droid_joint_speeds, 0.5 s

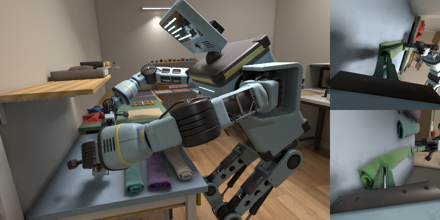R joints 135 27 -136 69 2 48 166, 630 -121 794, 1 77 -64, -3 64 77, 7. L joints 121 31 -111 66 162 -51 172, 633 92 797, -1 -84 -54, -10 -54 84, 10. Torso joints 310. Base. Camera 522 801 1162, -18 -95 -25, -98 20 -5

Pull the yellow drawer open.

[0.00, 0.00, 0.00, 0.00, 0.00, 0.00, 0.00, 0.92, 0.03, 0.08, 0.01, 0.01, -0.02, -0.07, 0.00, 0.88, 0.000, 0.000, 0.000, 0.000]
